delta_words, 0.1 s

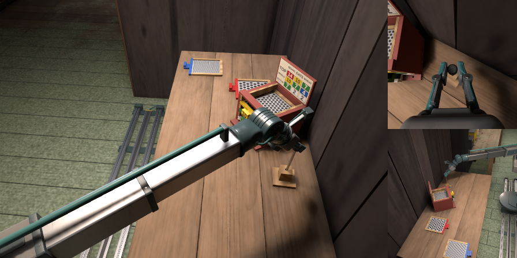R 323 674 606, 62 71 33, 44 3 -90, 21. Base. Camera 868, 0 70 71, 100 1 0

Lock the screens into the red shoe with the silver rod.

R up 7 close 20 B500500500
